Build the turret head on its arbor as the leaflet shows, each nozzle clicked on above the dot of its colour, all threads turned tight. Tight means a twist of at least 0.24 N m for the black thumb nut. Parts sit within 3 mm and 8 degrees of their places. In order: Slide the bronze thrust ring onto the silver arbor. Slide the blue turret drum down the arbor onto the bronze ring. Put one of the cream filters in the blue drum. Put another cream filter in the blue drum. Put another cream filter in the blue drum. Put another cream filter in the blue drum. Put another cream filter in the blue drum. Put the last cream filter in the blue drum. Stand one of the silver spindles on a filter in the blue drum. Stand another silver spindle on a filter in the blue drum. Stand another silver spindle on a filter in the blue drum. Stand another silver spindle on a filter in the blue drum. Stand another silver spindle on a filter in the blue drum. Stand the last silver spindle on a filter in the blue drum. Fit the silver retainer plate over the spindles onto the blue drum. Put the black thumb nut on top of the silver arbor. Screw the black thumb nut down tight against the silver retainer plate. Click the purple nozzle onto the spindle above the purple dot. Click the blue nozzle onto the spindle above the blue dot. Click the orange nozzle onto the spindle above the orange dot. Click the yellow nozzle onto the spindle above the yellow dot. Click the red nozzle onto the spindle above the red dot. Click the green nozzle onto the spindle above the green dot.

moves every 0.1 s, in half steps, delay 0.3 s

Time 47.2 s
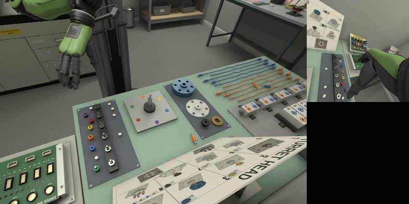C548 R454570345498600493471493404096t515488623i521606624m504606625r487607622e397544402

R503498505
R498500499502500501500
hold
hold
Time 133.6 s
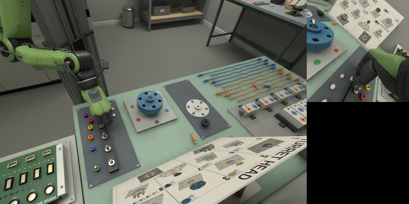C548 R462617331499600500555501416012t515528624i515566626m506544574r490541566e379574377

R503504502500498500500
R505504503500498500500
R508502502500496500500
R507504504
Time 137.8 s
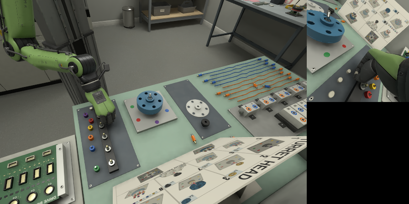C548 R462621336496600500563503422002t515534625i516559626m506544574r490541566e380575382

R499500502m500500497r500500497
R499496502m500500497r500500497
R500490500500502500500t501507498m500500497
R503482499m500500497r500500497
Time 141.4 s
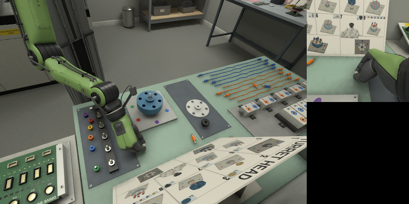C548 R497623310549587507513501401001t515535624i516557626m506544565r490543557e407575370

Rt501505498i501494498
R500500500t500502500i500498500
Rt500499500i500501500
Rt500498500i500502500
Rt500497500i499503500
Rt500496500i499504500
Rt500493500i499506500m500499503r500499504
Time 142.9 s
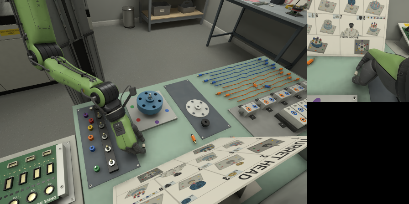C548 R497622309549587507513500401014t515526624i516566626m507543572r490541565e407575370

R505478499495488523500
R507490500495482527500
R508498502494478529500
R506498501492474528500
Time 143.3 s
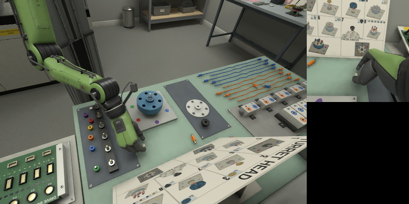C548 R497618310545589507515500401012t515528624i516566626m507543574r490541566e408575369

R504498500491472527500
R503498502490470524500
R505500503491470523500
R505500503490472520500
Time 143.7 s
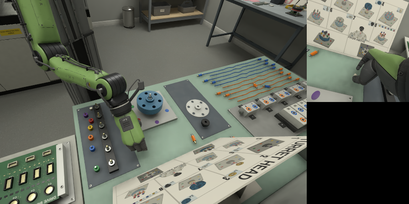C548 R497617310523597508532500405012t515528624i516566626m507543574r490541566e415573367

R505500503489470519500
R503500502489470519500
R503500502488468516500
R505498503486468515500
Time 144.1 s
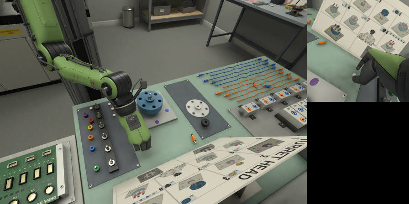C548 R498617310507600504549500413012t515528624i516566626m507543574r490541566e418573367

R504500505486468515500
R502500504485468514500
R501502505486468512500
R501500505484470511500
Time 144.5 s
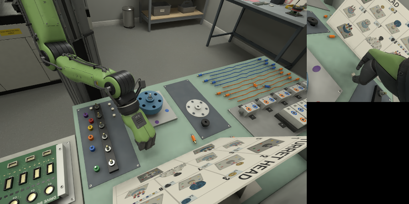C548 R498617310495600495568500426012t515528624i516566626m507543574r490541566e420573367

R501500505484470511500
R501502505482470510500
R501502505482470510500
R500502504480470509500
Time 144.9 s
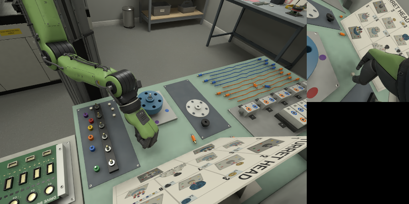C548 R498617310488598482583500444012t515528624i516566626m507543574r490541566e420573369

R499502506479470508500
R500502507477470507500
R500502507476470504500
R499502506476472504500
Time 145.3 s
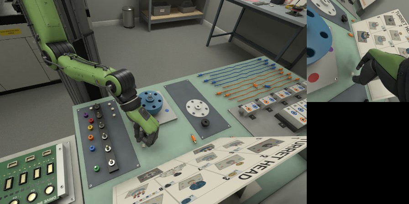C548 R498618310487593466593500463012t515528624i516566626m507543574r490541566e418574371

R499502506475472503500
R499502506473472502500
R497504505473474502500
R497504505472476500500
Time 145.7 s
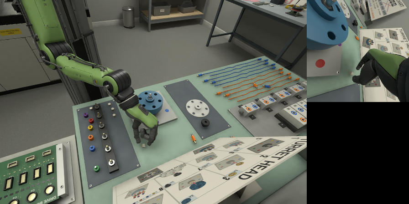C548 R498618311492586449599500484012t515528624i516566626m507543574r490541566e415576374

R497504505471476499500
R497504505472478497500
R498502503482486499500
hold
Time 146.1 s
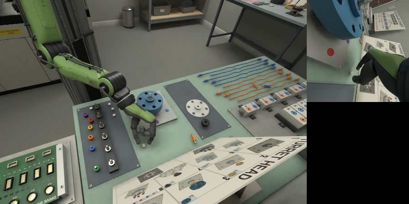C548 R498618311504572431600500506012t515528624i516566626m507543574r490541566e408578378

hold
hold
R499512502
R499524502
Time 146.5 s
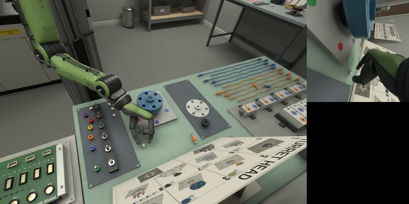C548 R498618312511564424599500514012t515528624i516566626m507543574r490541566e406578379

R499526502
R502518501
R500512500
R500506500
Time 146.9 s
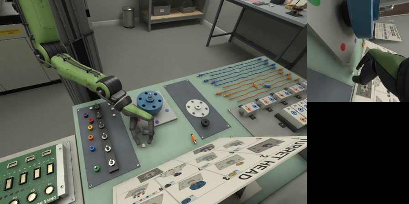C548 R497621312511564424599500514012t515528624i516566626m507543574r490541566e407578380

hold
R500502500500500500500
Ri500499499
Ri499499499
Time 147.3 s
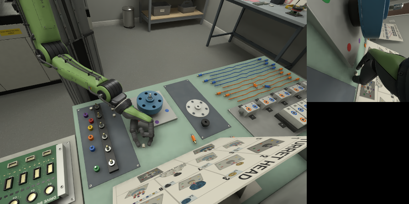C548 R498623312511564424599500514012t515528624i515566626m507543574r490541566e407578380

Rt500499500
hold
Rt500504500i500497500
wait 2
Rt501504500i501496500
Rt500504500
Rt500504500i500496500
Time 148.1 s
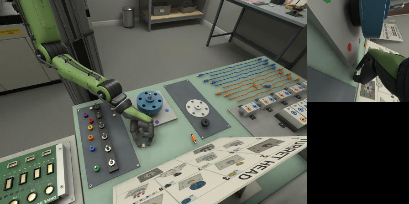C548 R498623312511564424599500514007t514531624i515564625m507543574r490541566e407578380

Rt500504500i500495500
Rt500504500i500495500
Rt501504500i501494500
Rt501503499i501496499
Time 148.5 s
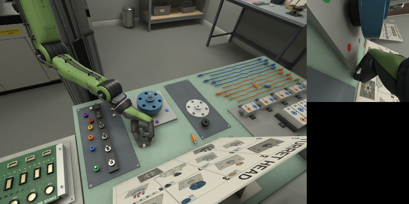C548 R498623312511564424599500514002t515535624i515561625m507543574r490541566e407578380

Rt501507498i501492497m500500497r500500497
Rt501507497
R500500500t501509497i502490497m500500497r500500497
R500496500m500500497r500500497
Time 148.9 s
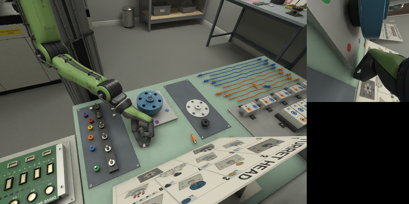C548 R498623312511564424599500515000t515537625i516559626m507543574r490541566e407578380

R500490500504502500500t500507498i501492498m500500497
R501482498511508502500t500505499i500494498m500500497r500500497
R504482498518516501500m500501498r500501498
R505488496525520501500r500501499
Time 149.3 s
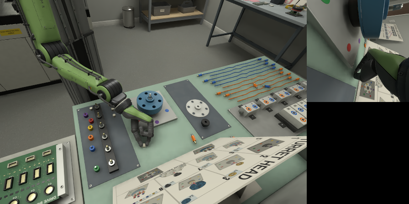C548 R497623312510565425599500514000t515537624i516558626m507543569r490541561e407578380

R502496497528524500500t501507498i501495499r500501501
R502496497526524499500
R501498498526524499500
R502496497524526498500
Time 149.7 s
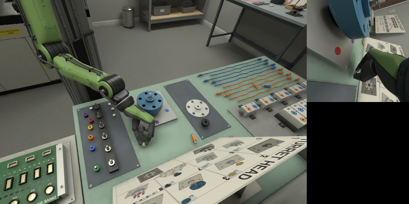C548 R498620312502575434600500503000t515536625i516558626m507544567r490541559e409578378

R502498497525528497500
R502498497524528496500
R502498497522528495500
R500498496520528494500
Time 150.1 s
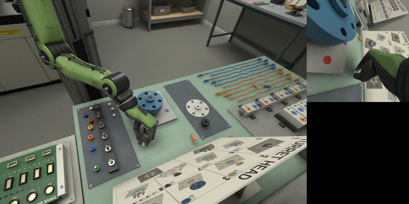C548 R498620312492586449599500484000t515537625i516559626m507544567r490542560e414576375

R499498497520530494500
R499498497519530492500
R499498497520530491500
R499498497518530490500
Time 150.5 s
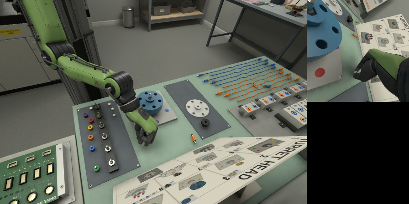C548 R498620312487594468592500462000t515537625i516559626m507544567r490542560e418575372

R498498496516530489500
R498500496516532489500
R497500498517532487500
R497500498515532486500
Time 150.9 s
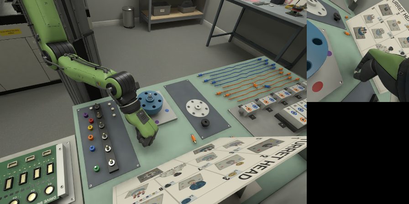C548 R497620312489598484582500442000t515537625i516559626m507544567r490542560e419574370

R497500498513530487500
R497500498513528487500
R496500500511528486500
R494500499513530482500
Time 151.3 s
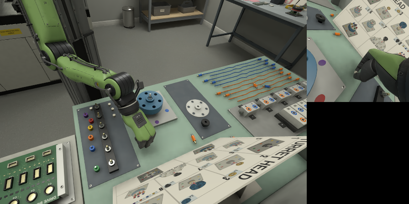C548 R497620312496600497566500425000t515537625i516559626m507544567r490542560e419573369

R496500500511530481500
R496500500510528480500
R496500500510528480500
R494502499509528477500
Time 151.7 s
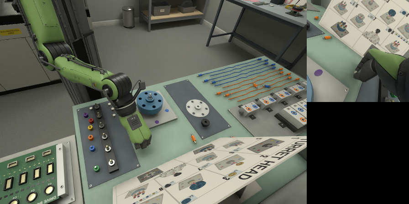C548 R497620312509599505549500413000t515537625i516559626m507544567r490542560e416574369

R496502500507526476500
R493502503508524475500
R493500503507522474500
R492502502506520471500
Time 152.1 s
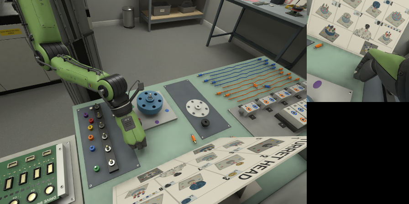C548 R496621312526596508531500405000t515537625i516559626m507544567r490542560e412575370

R495506501505516473500
R497510501504510481500t502506499m500499501
R498510499503504490500
R500508500
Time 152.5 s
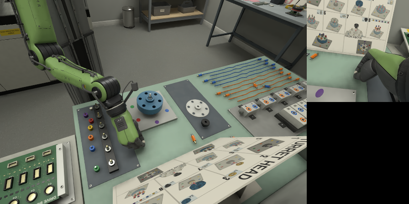C548 R496621312545589508517500401000t515537625i516559626m507544567r490542560e406576371

R500506500500500500500
hold
R500502500
hold
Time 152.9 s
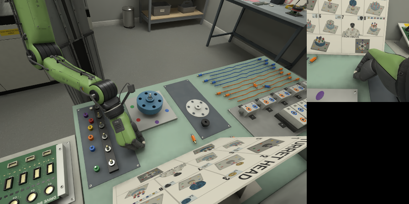C548 R496622312549587507515500401000t516537625i516559626m507543568r490542560e405576372

Rt500507498i501493498m500500499
Rt500503499i500496499
Rt501500500i500501500m500500501
Rt500498500i500502500m500500501
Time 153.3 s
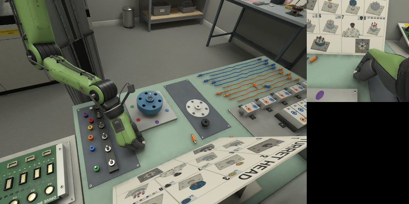C548 R496622312549587507515500401000t516537625i516559626m507543568r490542560e405576372

Rt500497500i500503500
Rt500496500i500504500
Rt499491500i499508500m500500501r500499501
Rt499491499i499508499m500500502r500499503
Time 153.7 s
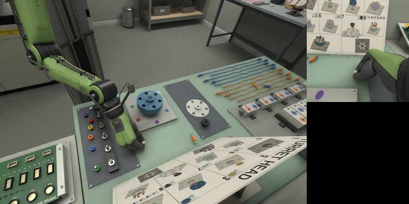C548 R496622312549587508515500401001t516536625i516560626m507543569r490542560e405576372

Rt499492499r500499504
Rt498495499m499500502r500499504
Rt499499500i500498500m499500504
Rt500505500m500500503
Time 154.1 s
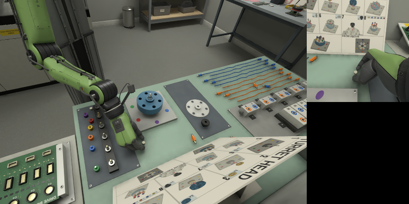C548 R496623312549587508515500401014t516527624i515568625m507543570r490541563e405576372

Rt500506500i500496500m500500499r500501498
R500498500t500506499m500500497r500500497
R500492500t500504499i500497499m500500497r500500497
R500482500499500502500t500497500i499500500m500500502r500500502
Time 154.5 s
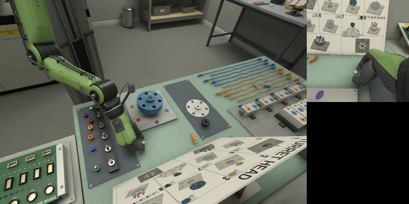C548 R496623312549587508515500401012t515528624i515567625m506543573r490540565e405576372

R500472500499498509500t500496501i500501500m500500502
R500468500497494517500m500500502r500500503
R496470500494488525500m500500502
R491482499494488525500
